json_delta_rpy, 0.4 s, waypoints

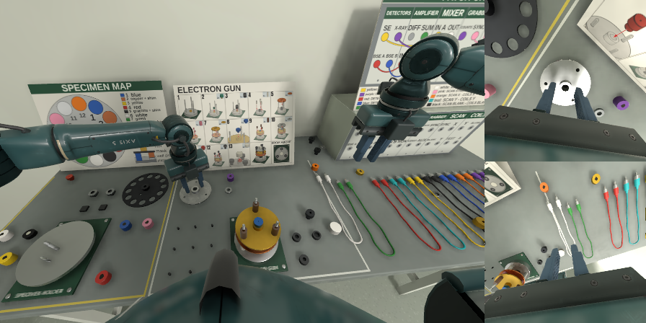R 401 -334 192, 0 0 -100, -14 -99 0, 23. L 478 118 31, 0 0 -100, 44 -90 0, 36. Base. Camera 112 -7 463, 73 -6 -68, -9 -100 0

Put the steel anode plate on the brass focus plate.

{"right": {"position": {"x": -0.1, "y": -0.3, "z": -0.1}}, "left": {"position": {"x": 0.5, "y": 0.7, "z": -14.1}, "rotation": {"roll": -0.1, "pitch": -0.1, "yaw": -0.1}}}
